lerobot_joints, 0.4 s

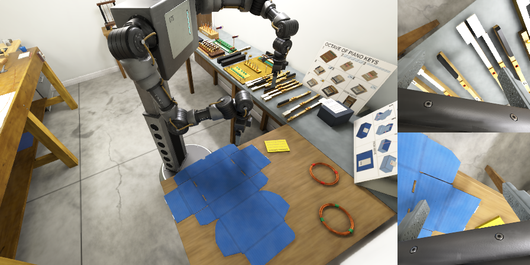R joints 11 -4 -23 101 2 -112 21, 444 -108 916, 0 0 -100, 0 100 0, 110. L joints 81 39 -104 85 -70 -5 136, 542 328 981, 0 0 -100, 0 100 0, 110. Torso joints 916. Base. Camera 554 -756 1632, -33 60 -73, 92 38 -10
{"right_j1.pos": 10.7, "right_j2.pos": -3.7, "right_j3.pos": -22.7, "right_j4.pos": 100.8, "right_j5.pos": 2.2, "right_j6.pos": -112.1, "right_j7.pos": 21.0, "right_grip.pos": 100, "left_j1.pos": 81.3, "left_j2.pos": 39.0, "left_j3.pos": -103.6, "left_j4.pos": 85.4, "left_j5.pos": -70.5, "left_j6.pos": -5.2, "left_j7.pos": 136.4, "left_grip.pos": 100, "t1.pos": 916.3, "forward.pos": 0.0, "left.pos": 0.0, "turn_left.pos": 0.0}

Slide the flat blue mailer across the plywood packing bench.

{"right_j1.pos": 10.7, "right_j2.pos": -3.6, "right_j3.pos": -22.8, "right_j4.pos": 101.0, "right_j5.pos": 2.1, "right_j6.pos": -112.2, "right_j7.pos": 21.0, "right_grip.pos": 100, "left_j1.pos": 81.3, "left_j2.pos": 39.1, "left_j3.pos": -103.6, "left_j4.pos": 85.7, "left_j5.pos": -70.4, "left_j6.pos": -5.3, "left_j7.pos": 136.5, "left_grip.pos": 100, "t1.pos": 916.3, "forward.pos": 10.9, "left.pos": -1.3, "turn_left.pos": -14.3}
